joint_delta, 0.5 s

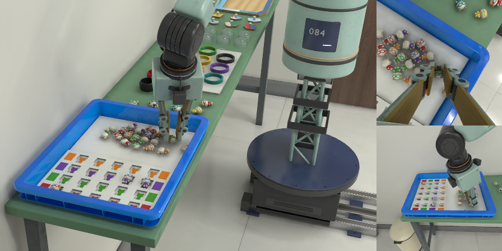R joints 16 68 62 -13 64 146, 907 -325 44, -27 -13 -95, -42 91 0, 21. Torso joints 201. Camera 2162 66 847, -83 -23 -51, -28 96 3

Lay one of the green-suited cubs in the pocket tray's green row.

R524494446528477170498
